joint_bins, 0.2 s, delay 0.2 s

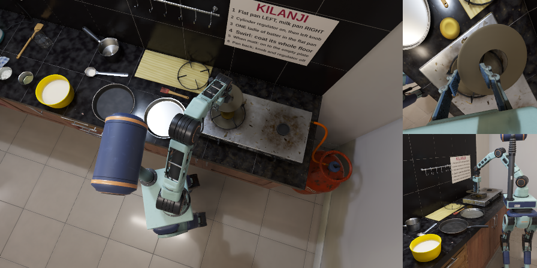R joints -62 35 -11 90 9 52 98, 355 456 996, 4 6 -100, 76 65 7, 54. Torso joints 394. Base. Camera 149 -59 2244, 6 28 -96, 98 -20 0

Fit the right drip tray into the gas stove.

141 121 121 139 132 128 128 83 128 128 128 128
